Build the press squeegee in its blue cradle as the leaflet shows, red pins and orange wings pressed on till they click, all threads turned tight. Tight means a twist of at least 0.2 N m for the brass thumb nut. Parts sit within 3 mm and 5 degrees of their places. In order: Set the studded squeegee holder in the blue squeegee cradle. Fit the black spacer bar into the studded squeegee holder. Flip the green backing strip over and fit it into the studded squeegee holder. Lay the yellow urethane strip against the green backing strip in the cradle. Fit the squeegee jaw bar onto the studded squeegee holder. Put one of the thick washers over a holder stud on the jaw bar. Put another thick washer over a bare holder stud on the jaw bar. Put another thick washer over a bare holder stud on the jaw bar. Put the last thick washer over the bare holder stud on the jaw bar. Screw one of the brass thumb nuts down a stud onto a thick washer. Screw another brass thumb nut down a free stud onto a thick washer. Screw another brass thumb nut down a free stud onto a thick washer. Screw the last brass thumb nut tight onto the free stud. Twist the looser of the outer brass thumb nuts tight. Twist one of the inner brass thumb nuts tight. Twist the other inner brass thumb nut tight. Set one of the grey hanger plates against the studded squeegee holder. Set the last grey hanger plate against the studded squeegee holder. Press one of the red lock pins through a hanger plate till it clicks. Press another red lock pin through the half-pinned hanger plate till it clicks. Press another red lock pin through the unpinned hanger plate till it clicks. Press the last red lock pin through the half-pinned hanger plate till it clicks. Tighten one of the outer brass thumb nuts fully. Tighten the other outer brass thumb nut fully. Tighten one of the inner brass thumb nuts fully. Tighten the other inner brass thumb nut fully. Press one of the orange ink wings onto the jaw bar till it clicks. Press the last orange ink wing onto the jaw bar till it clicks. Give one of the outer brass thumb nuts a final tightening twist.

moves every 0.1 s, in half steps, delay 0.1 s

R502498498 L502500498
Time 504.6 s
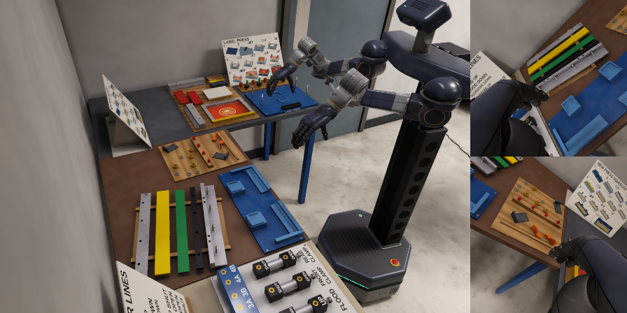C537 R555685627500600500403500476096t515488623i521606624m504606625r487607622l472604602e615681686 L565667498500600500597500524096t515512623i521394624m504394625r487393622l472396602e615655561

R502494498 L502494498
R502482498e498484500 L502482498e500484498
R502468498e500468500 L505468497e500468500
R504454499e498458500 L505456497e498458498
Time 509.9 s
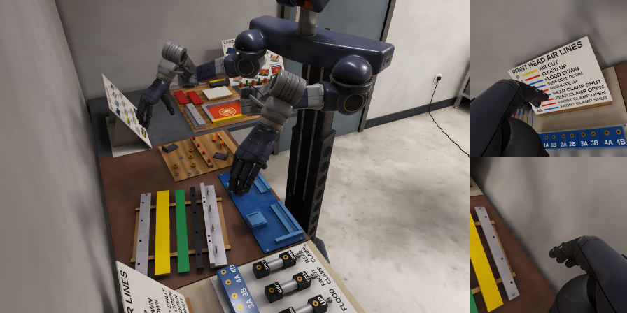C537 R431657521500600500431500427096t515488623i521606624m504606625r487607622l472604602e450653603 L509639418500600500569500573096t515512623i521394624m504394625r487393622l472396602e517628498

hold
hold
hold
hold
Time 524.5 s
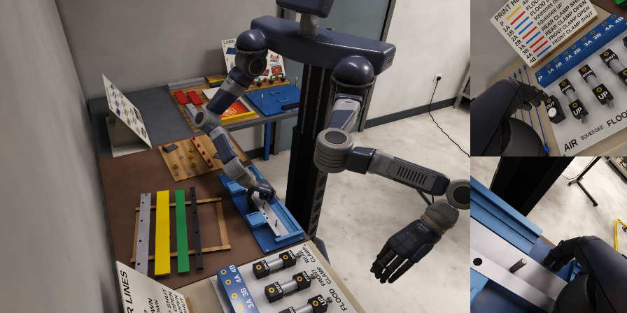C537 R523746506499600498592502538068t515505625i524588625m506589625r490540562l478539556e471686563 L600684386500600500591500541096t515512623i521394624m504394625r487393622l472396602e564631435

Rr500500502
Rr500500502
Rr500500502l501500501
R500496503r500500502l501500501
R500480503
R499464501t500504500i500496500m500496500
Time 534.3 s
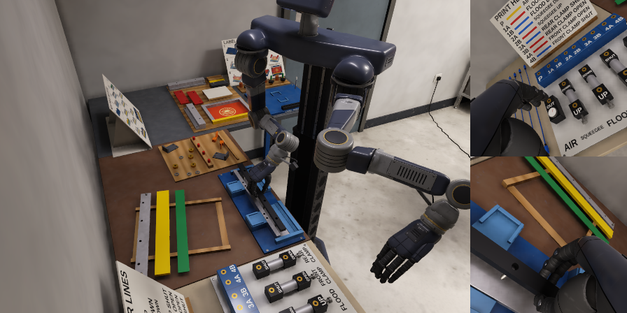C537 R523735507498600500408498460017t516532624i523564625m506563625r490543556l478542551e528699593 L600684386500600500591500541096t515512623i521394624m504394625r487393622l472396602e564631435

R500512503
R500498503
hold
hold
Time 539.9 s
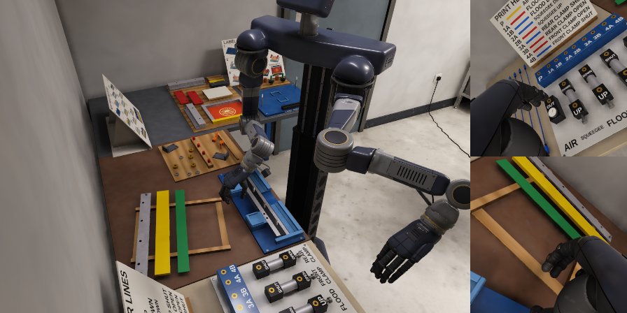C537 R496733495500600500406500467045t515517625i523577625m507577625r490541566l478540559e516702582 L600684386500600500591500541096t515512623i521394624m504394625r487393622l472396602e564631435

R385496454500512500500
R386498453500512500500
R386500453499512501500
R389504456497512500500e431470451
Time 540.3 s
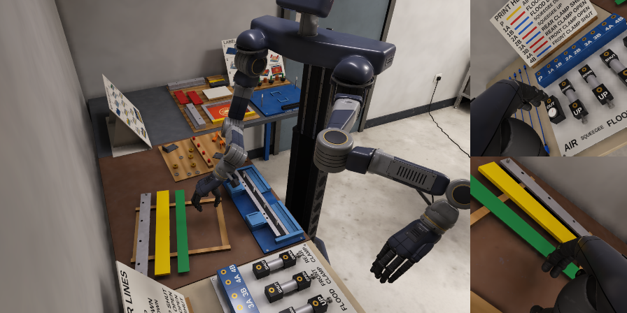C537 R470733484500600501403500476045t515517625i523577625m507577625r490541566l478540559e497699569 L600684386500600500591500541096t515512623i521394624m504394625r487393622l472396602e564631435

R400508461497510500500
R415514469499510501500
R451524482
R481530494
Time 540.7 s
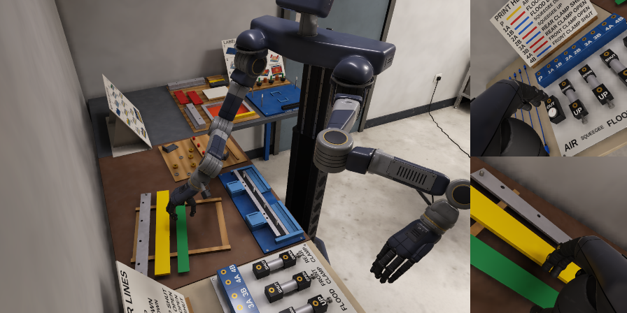C537 R449735475500600500401500484045t515517625i523577625m507577625r490541566l478540559e484693559 L600684386500600500591500541096t515512623i521394624m504394625r487393622l472396602e564631435

R497520500
R500506503
hold
hold
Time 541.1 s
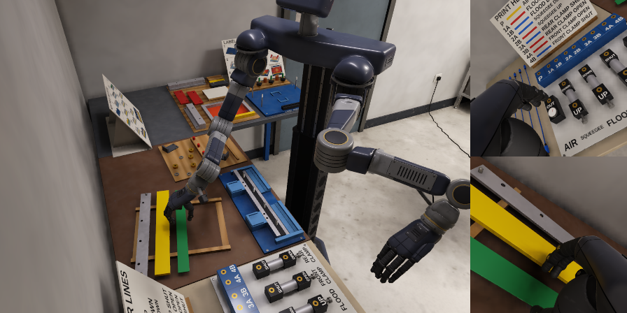C537 R448739475499600500401499483045t515517625i523577625m507577625r490541566l478540559e484692558 L600684386500600500591500541096t515512623i521394624m504394625r487393622l472396602e564631435

R499514504
R500526506
R502526504
R500522503
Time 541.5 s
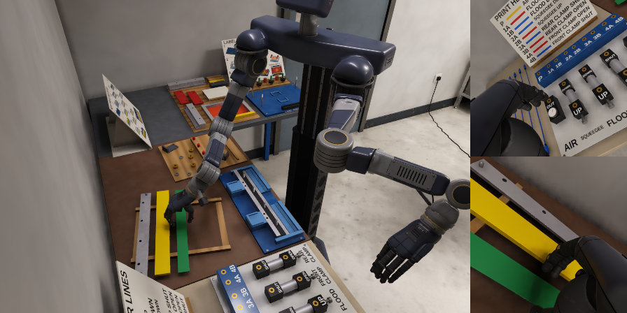C537 R448743475499600500401499483045t515517625i523577625m507577625r490541566l478540559e485693559 L600684386500600500591500541096t515512623i521394624m504394625r487393622l472396602e564631435

R500520503
R500518503
R501510501
hold
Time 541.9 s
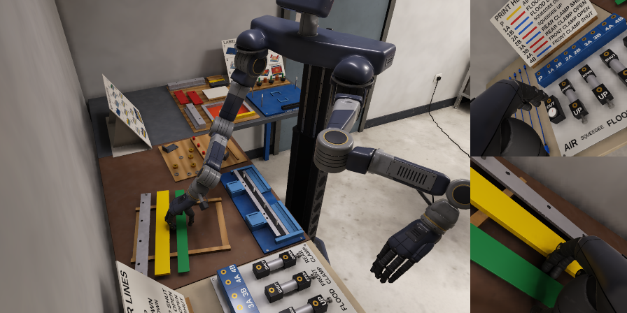C537 R448747475499600500401499483044t515517625i523577625m507575625r490541566l478540559e485693559 L600684386500600500591500541096t515512623i521394624m504394625r487393622l472396602e564631435

R499504504500502497500m500502501
Rt500506500i500497501m500497501
Ri500496500m500496500
Rt500506500i500495500m500495500
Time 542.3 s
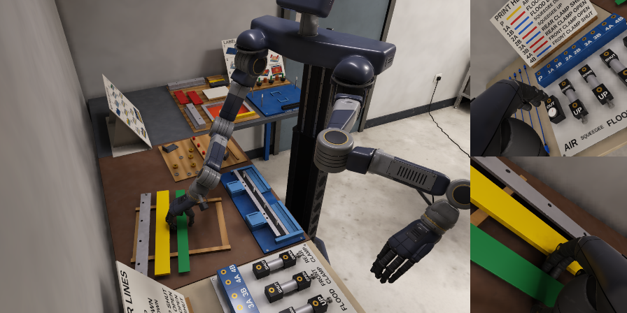C537 R449747475500600500401500484043t515518625i523576625m507575625r490541566l478540559e485693558 L600684386500600500591500541096t515512623i521394624m504394625r487393622l472396602e564631435

Rt500505500i500494500m500494500
Rt500500499m500499500
Rt500503499i500499500m500498499
Rt501510498i500498499m499496498r500500498l501500499
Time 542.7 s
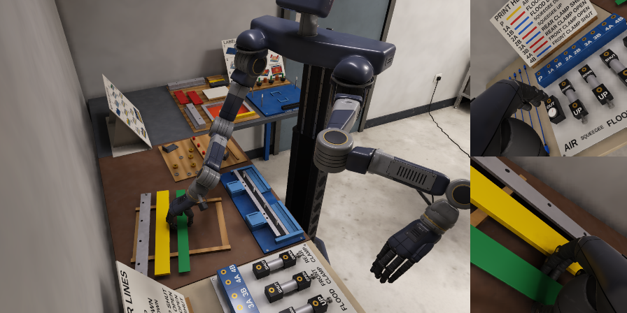C537 R448747475500600500401500484036t515520625i524571626m507571626r490541566l478540559e485693558 L600684386500600500591500541096t515512623i521394624m504394625r487393622l472396602e564631435

Rt501516497i500496499m499494498r500500497l501500497
Rt501516497i499494499m500493498
Rm500492498r500500497
Ri499493499r500500497l500500498
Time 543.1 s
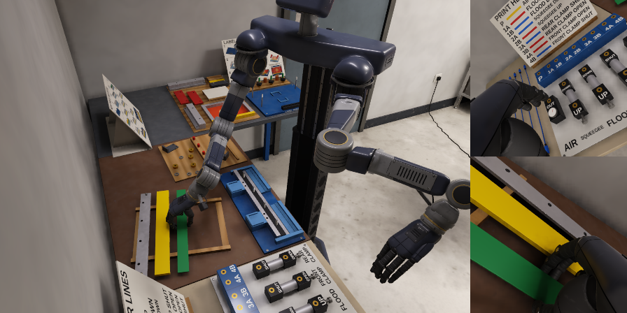C537 R448748475500600500401500484033t515523624i524572626m506571625r490540564l479540557e485693558 L600684386500600500591500541096t515512623i521394624m504394625r487393622l472396602e564631435

Rl500500498
Rr500500497l500501498
R500494503
R503480503t501514497i500493498m500493498r500501497l500501498
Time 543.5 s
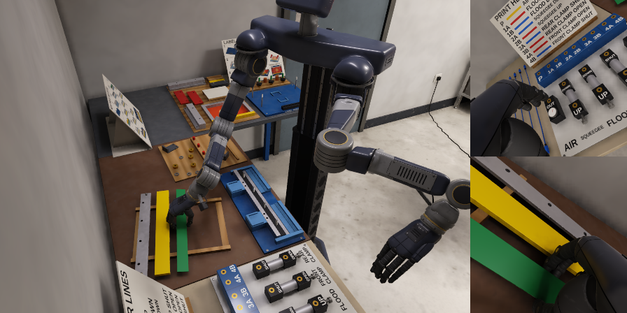C537 R448747475500600500401500484023t515530623i523568625m506566624r490540560l479540554e485693558 L600684386500600500591500541096t515512623i521394624m504394625r487393622l472396602e564631435

R510464507500498503500i500493498m500496499l500501498
R533458517500496506500t500504499i500494498r500501497
R558460528499494507500m500497500l500501498e521516530
R580466537498494511500t500504499i500499500r500501498
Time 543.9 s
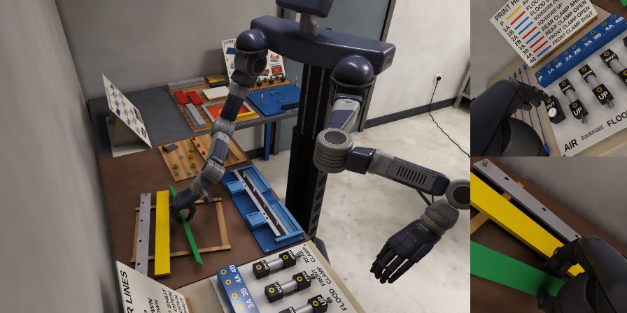C537 R453740477497600500402497482008t516538621i523561623m506561623r490541557l478541552e487694560 L600684386500600501591500541096t515512623i521394624m504394625r487393622l472396602e564631435

R593474541496492513500t500504499i500499501m500497500
R579482535498494511500t499491503i501507502m500503502r500500501l501499502
R539492519t499494504i501501502m500499502r500498510l501497509
Rt499496503m500498501
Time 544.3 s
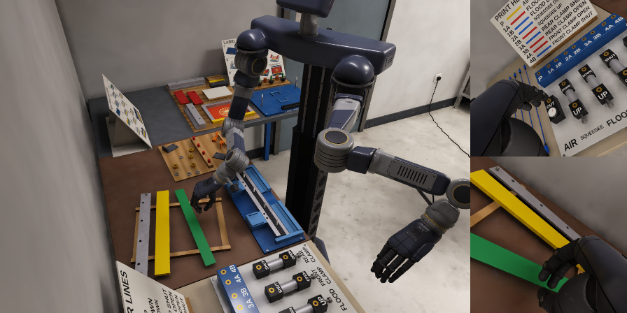C537 R470735484489599497403489478010t515536622i524563624m506561624r490542557l479541552e497699570 L600684386500600500591500541096t515512623i521394624m504394625r487393622l472396602e564631435

Rt500502501
R499498501500500500500t500505500i500495500m500495500
Rt500505500i500495500
R502498504t500505500i500495500m500496500
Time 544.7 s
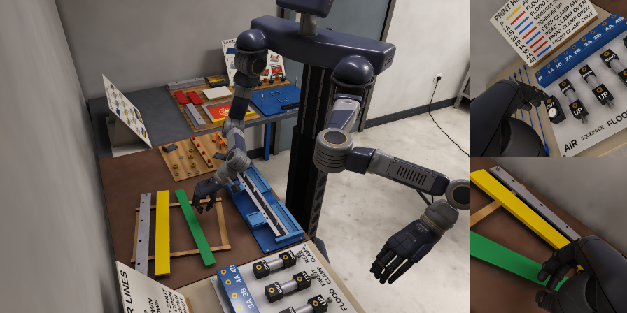C537 R470735484489599498403489478008t515536624i524561625m506557625r490540566l479539560e498699570 L600684386500600501591500541096t515512623i521394624m504394625r487393622l472396602e564631435

Rt500501500i500499500m500501500
R489498498500494497500t500488500i499510500m500513500
R470496489501488493500t500478500i500519500m500521500
R452500481504482487500t500479500i500518500m500520500
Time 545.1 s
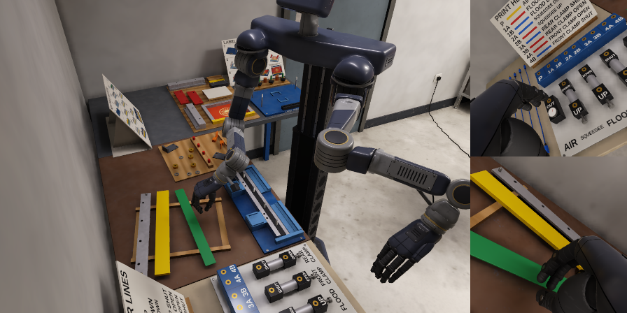C537 R469735483490600498404490475013t515534625i524562625m506561625r490540566l479539560e497699570 L600684386500600500591500541096t515512623i521394624m504394625r487393622l472396602e564631435

R444508476504476484500
R454516482502482489500
R477524493503490494500
R494520500
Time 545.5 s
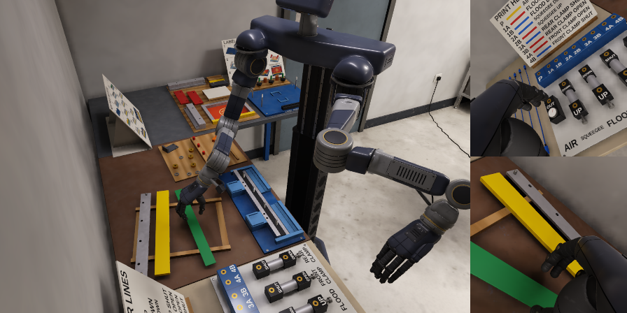C537 R459737479500600500408500462045t515517625i524577625m506577625r490540566l479539560e491697568 L600684386500600500591500541096t515512623i521394624m504394625r487393622l472396602e564631435

hold
hold
hold
R500512503497500500500
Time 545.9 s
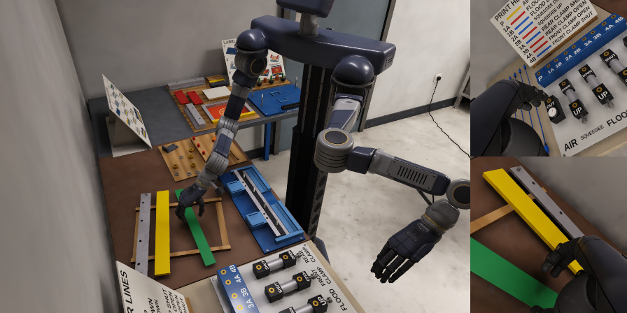C537 R459739479500600501408500461045t515517625i524577625m506577625r490540566l479539560e491697568 L600684386500600500591500541096t515512623i521394624m504394625r487393622l472396602e564631435

R500524503
R499526504
R500522503
R500520503
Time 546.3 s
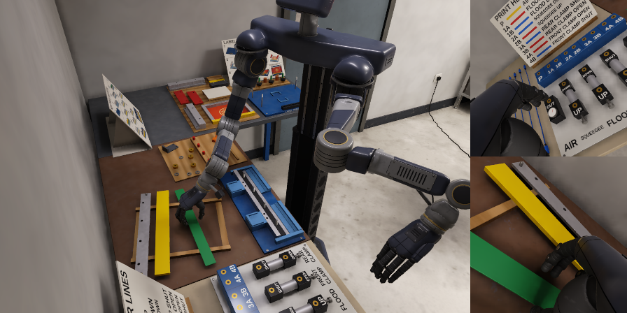C537 R458744479500600500408500461045t515517625i524577625m506577625r490540566l479539560e492698568 L600684386500600500591500541096t515512623i521394624m504394625r487393622l472396602e564631435

R500518503
R500510503
hold
hold
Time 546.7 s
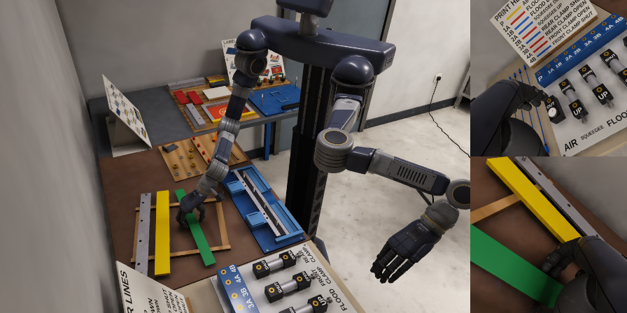C537 R458747479500600499408500461045t515517625i524577625m506577625r490540566l479539560e493698569 L600684386500600500591500541096t515512623i521394624m504394625r487393622l472396602e564631435

Rt500507500i500495500m500495500
hold
Ri500495500m500495500
Rt500505500i500495500m500495500
Rt500501500i500499500m500500501
Rt501506498i499497499m500498499r500500499l500500499
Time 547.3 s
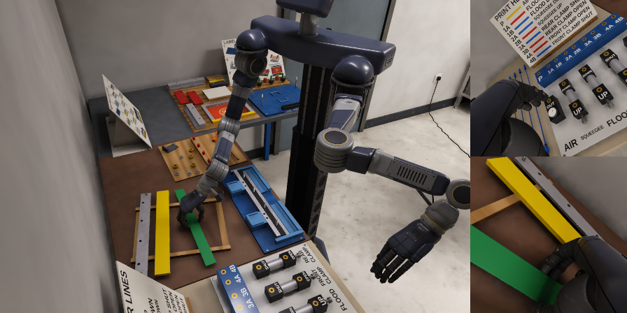C537 R458747479500600499408500461035t515521625i524572626m506572626r490540566l479539560e493698569 L600684386500600500591500541096t515512623i521394624m504394625r487393622l472396602e564631435

Rt501512497i499495499m500496498r500500497l500500497
Rt501516496i499493498m500494497l501500497
Rt501514497m500494498r500500497
Rt501514497i499492498r500500497l501501497
Ri499493499
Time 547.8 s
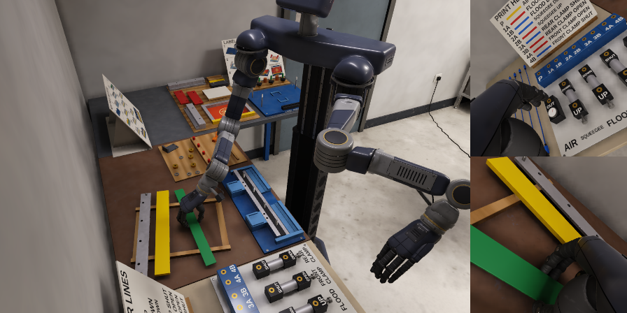C537 R458747479500600499408500461033t515523624i524572625m506572625r490540563l479539557e493698569 L600684386500600500591500541096t515512623i521394624m504394625r487393622l472396602e564631435

Rr500500497
Rr500500497l500500498
R502488504
R503472506499500501500r500501497l500500498
R519460512499500504500
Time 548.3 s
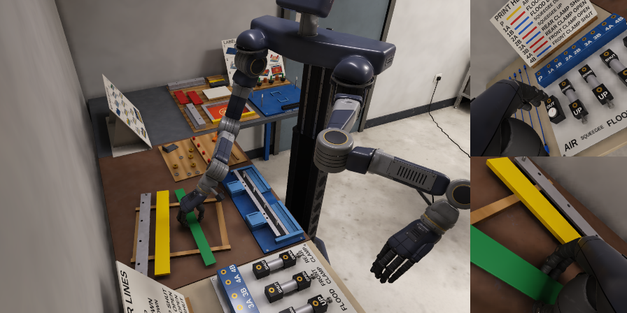C537 R459746479500600499408500461033t515523624i524572625m506572625r491540559l479540553e493698569 L600684386500600500591500541096t515512623i521394624m504394625r487393622l472396602e564631435

R548456522497500506500e524508519
R574462532496500510500r499501499l500501499e547514532
R590468541494500513500e571516541
R597474545494500513500 L502498504
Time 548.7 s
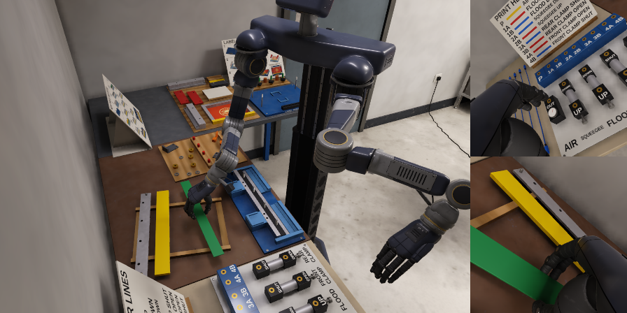C537 R468738482495600497408494461033t515523624i524572625m506572625r490541557l479540552e499700573 L600684386500600500591500541096t515512623i521394624m504394625r487393622l472396602e564631435

R598480546494502516500r500502499l500501499
R600486545494502516500
R600488545495500514500
R598490546495500514500
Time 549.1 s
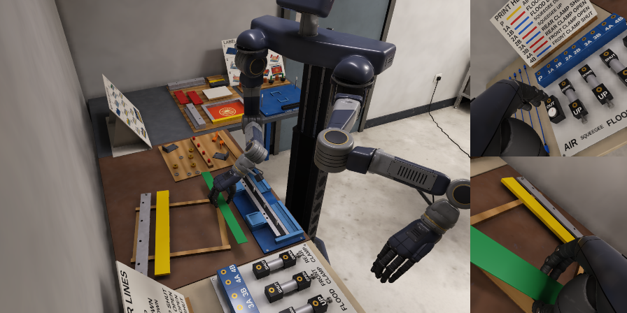C537 R489733492484598492409482462033t515523624i524572625m506572625r490543556l478542551e521701584 L600684386500600500591500541096t515512623i521394624m504394625r487393622l472396602e564631435

R598494546494500516500
R600498545494500516500
R600502545495500514500
R595510544494500513500
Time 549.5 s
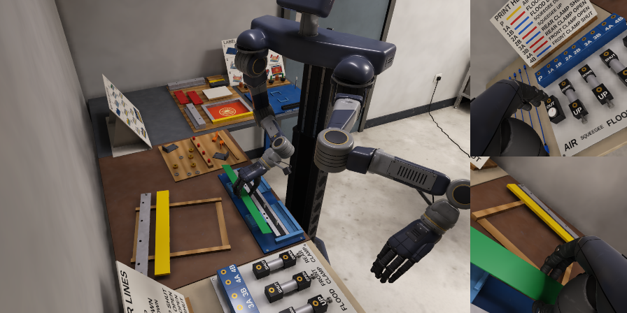C537 R511732501473595488412470463033t515523624i524572625m506572625r490543556l478542551e533697595 L600684386500600500591500541096t515512623i521394624m504394625r487393622l472396602e564631435

R588518540494500513500
R567526531496502510500
R535532518
R512528508500500500500
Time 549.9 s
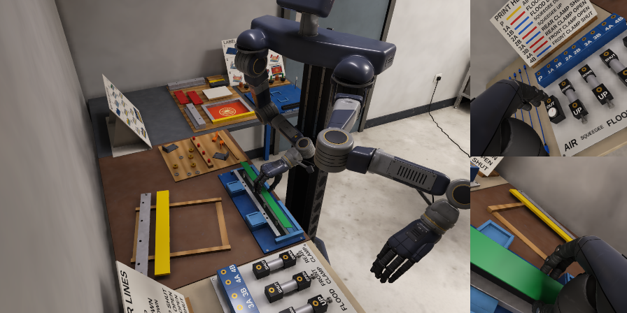C537 R529735509463592484415460465033t515523624i524572625m506572625r490543556l478542551e536696598 L600684386500600500591500541096t515512623i521394624m504394625r487393622l472396602e564631435

hold
hold
hold
hold
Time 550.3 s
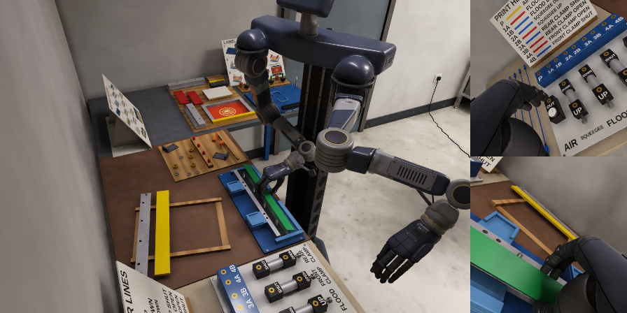C537 R531739510463592484415460465033t515523624i524572625m506572625r490543556l478542551e537696598 L600684386500600500591500541096t515512623i521394624m504394625r487393622l472396602e564631435

R500502506499498501500
R499506507
R496508507499498501500
R497508506
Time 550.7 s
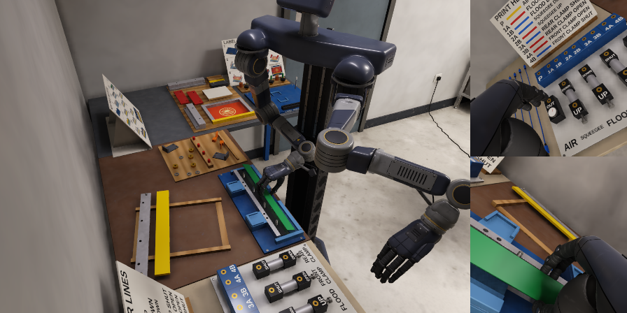C537 R531740510463591483416459465033t515523624i524572625m506572625r490543556l478542551e536696598 L600684386500600500591500541096t515512623i521394624m504394625r487393622l472396602e564631435

R499508504
R501504501501500501500
R501502499
R501504499497500500500
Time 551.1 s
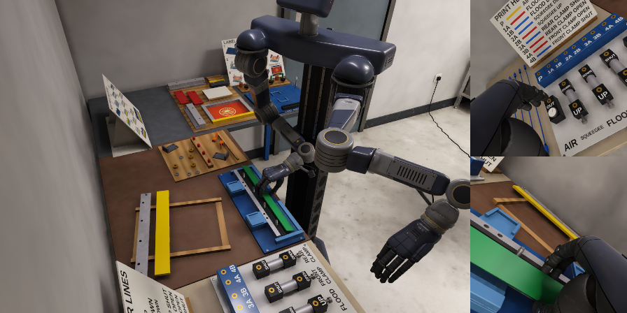C537 R531741510462591483416458464033t515523624i524572625m506572625r490543556l478542551e535696598 L600684386500600500591500541096t515512623i521394624m504394625r487393622l472396602e564631435

R500508503496500499500
R500508506
R500508506499500499500
R502506504
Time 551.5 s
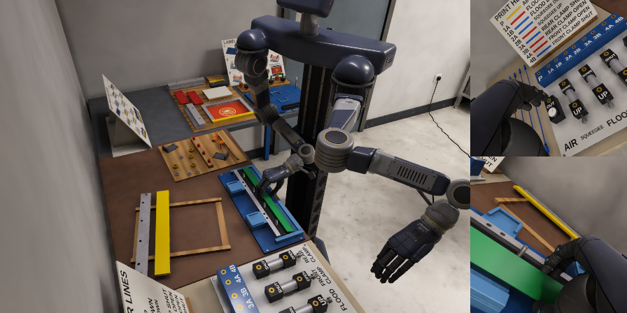C537 R531743510462591481416458465033t515523624i524572625m507572625r490543556l478542551e535696598 L600684386500600500591500541096t515512623i521394624m504394625r487393622l472396602e564631435

R504502504
hold
hold
hold
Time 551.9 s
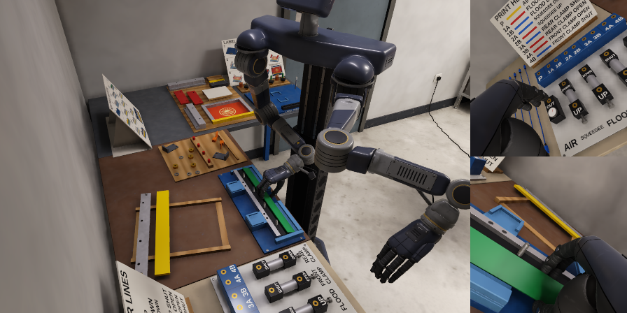C537 R531744510463591481416458465033t515523624i524572625m507572625r490543556l478542551e535696598 L600684386500600500591500541096t515512623i521394624m504394625r487393622l472396602e564631435

hold
hold
R500502503
hold
hold
R500498503
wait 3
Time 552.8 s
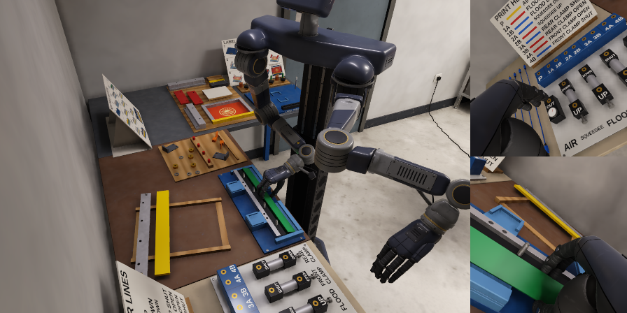C537 R531744510463591481416458465033t515523624i524572625m507572625r490543556l478542551e535696598 L600684386500600500591500541096t515512623i521394624m504394625r487393622l472396602e564631435

Rt500508498i500496499m499496499
Rt500501500i500499500m500499500
Rt500499500i500501500m500501500
Rt500498500i500503500m500503500
R500500503t500497500i500504500m500504500
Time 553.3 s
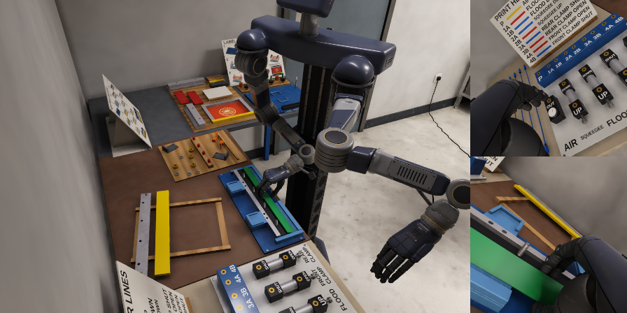C537 R531744510463591481416458465036t515522624i524572626m506573625r490543556l478542551e535696598 L600684386500600500591500541096t515512623i521394624m504394625r487393622l472396602e564631435

Rt500495500i500505500m500505500r500499501l500499501
Rt500495500m500503500r500499502
Rt500495500r500498506l500499504
Rt500495500r500499504l500499503
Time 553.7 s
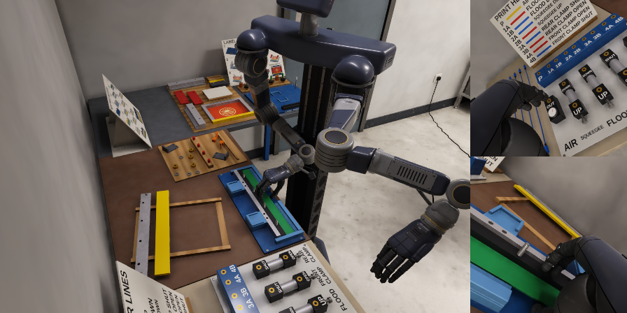C537 R531744510463591481416458465044t515519624i524578625m506578625r490542557l478541552e535696598 L600684386500600500591500541096t515512623i521394624m504394625r487393622l472396602e564631435

Rl501499506
Rt501495501r500498503
Rt501495501r500498504l501499504
Rl500500502
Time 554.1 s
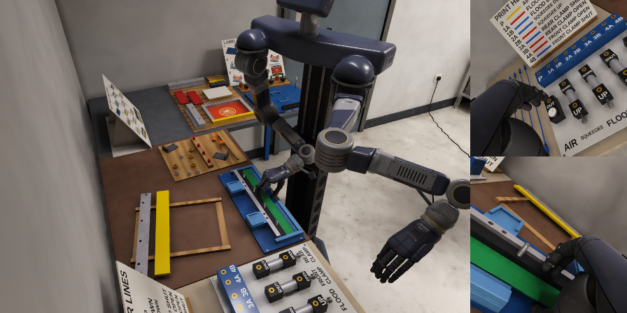C537 R531743510463591481416458465045t515517624i524578625m506578625r490540562l479540558e535696598 L600684386500600500591500541096t515512623i521394624m504394625r487393622l472396602e564631435

R500502503t501494501r500500502
Rt501494500r500501501l500500501
R500496503t501488500i500505500m500506501r500501501
R500480503t501487500r500501501
R490468499t500489500m500505500
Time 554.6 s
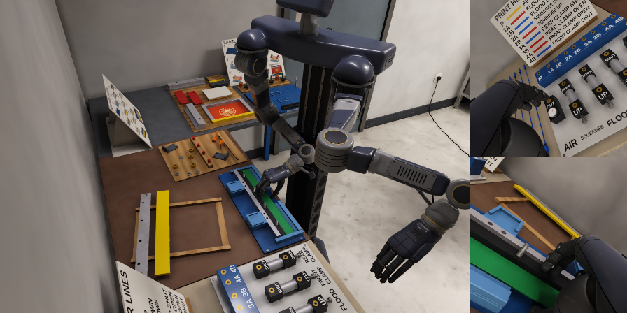C537 R531743510463591481416459465050t516514624i524579625m506579625r490540565l478539560e535696598 L600684386500600500591500541096t515512623i521394624m504394625r487393622l472396602e564631435

R466468490500502497500t499499500i500502500
R438476479503504494500t499504500
R414480470505506491500t499506500
R398482464505508488500t500504500
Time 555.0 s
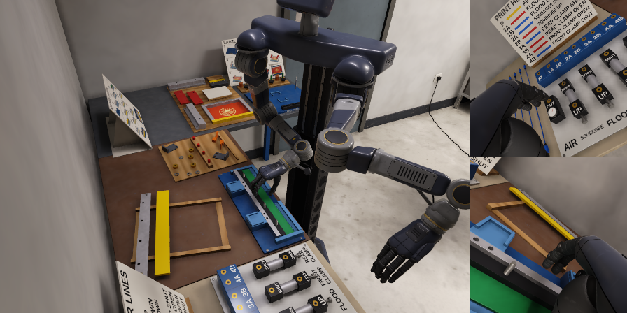C537 R524737508465592483415461466062t515506625i524583625m506584625r490540566l479539560e533697598 L600684386500600500591500541096t515512623i521394624m504394625r487393622l472396602e564631435

R392486461505508488500
R389488458505506488500
R388488460504506487500
R388490460504508487500
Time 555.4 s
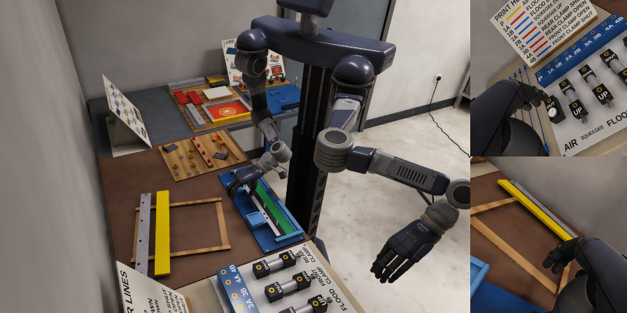C537 R501734499473596489410471469059t515510625i524583626m506584625r490540566l479539560e529699592 L600684386500600500591500541096t515512623i521394624m504394625r487393622l472396602e564631435

R388492460504508487500
R388494460504508487500
R388496460504508487500
R388496460504508487500
